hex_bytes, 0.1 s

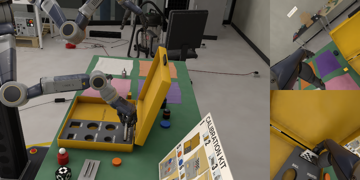R 1 685 897, 2 100 0, 100 -2 -9, 3, tips 15 38 124, 24 55 125, 6 56 125, -10 43 56, -22 42 50. L 15 392 1293, 0 100 0, -100 0 5, 96, tips 15 12 123, 21 -106 124, 4 -106 125, -13 -107 122, -28 -104 102. Base. Camera 771, 3 50 87, 100 -6 0

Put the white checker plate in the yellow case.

80E7FD826800800800FFF800800800800800800800800800800800800800800800800800800800800800000800800800800800800800800800800800800800800800800800800
